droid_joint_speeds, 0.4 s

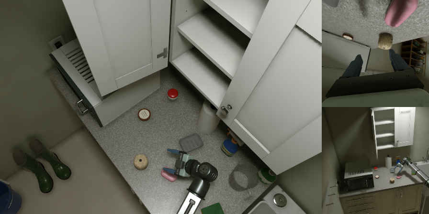R joints 25 103 173 162 55 -99 -106, 854 -187 144, 32 75 -59, -93 13 -34, 78. Camera 529 -176 1354, 44 4 -90, 10 -99 1

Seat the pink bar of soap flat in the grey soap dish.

[0.05, -0.04, -0.034, -0.034, 0.02, 0.06, 0.63, 0.17]
